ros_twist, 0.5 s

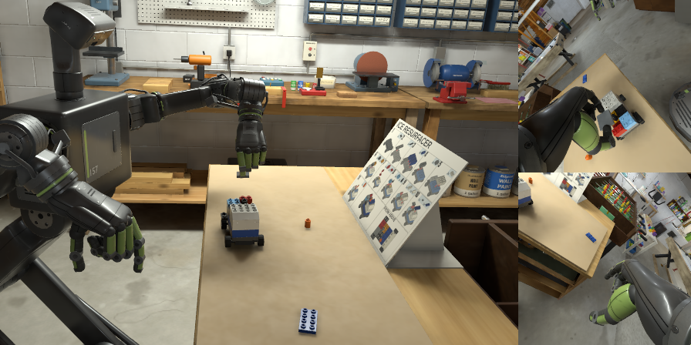R 356 -416 185, 1 0 -100, 96 26 1, 49, tips 15 3 125, 15 90 125, 6 43 74, -10 40 66, -22 39 59. L 422 106 159, 0 1 -100, -28 96 1, 16, tips 17 -25 107, 17 -67 108, 7 -45 63, -10 -42 56, -22 -42 51. Base. Camera 710 -975 563, -21 92 -33, 97 24 5

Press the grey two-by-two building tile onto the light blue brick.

right_twist: {linear: {x: 0.001, y: 0.000, z: 0.000}, angular: {x: 0.00, y: 0.00, z: 0.00}}
right_gripper: {position: 0.049}
right_thumb: {thumb_x: 0.000, thumb_y: 0.000, thumb_z: 0.000}
right_index: {index_x: 0.000, index_y: 0.000, index_z: 0.000}
right_middle: {middle_x: 0.000, middle_y: 0.000, middle_z: 0.000}
right_ring: {ring_x: 0.000, ring_y: 0.000, ring_z: 0.000}
right_little: {little_x: 0.000, little_y: 0.000, little_z: 0.000}
left_twist: {linear: {x: -0.030, y: -0.012, z: -0.085}, angular: {x: -0.01, y: -0.01, z: 0.16}}
left_gripper: {position: 0.001}
left_thumb: {thumb_x: 0.000, thumb_y: 0.000, thumb_z: 0.000}
left_index: {index_x: 0.000, index_y: 0.000, index_z: 0.000}
left_middle: {middle_x: 0.000, middle_y: 0.000, middle_z: 0.000}
left_ring: {ring_x: 0.000, ring_y: 0.000, ring_z: 0.000}
left_little: {little_x: 0.000, little_y: 0.000, little_z: 0.000}
cmd_vel: {linear: {x: 0.000, y: 0.000}, angular: {z: 0.000}}
